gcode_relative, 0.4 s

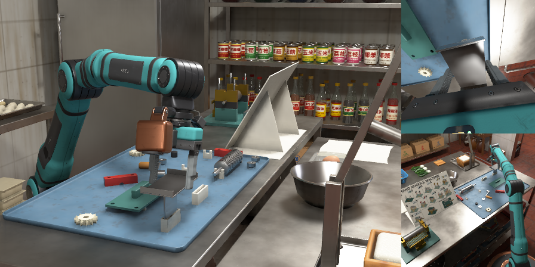R 870 -480 109, 1 -24 -97, 100 8 0, 75. Base. Camera 1422 -1436 495, -43 87 -25, 89 45 0

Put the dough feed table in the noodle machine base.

G91 G1 X-0.3 Y0.0 Z24.3 A0.0 B0.0 C0.0 S65.4
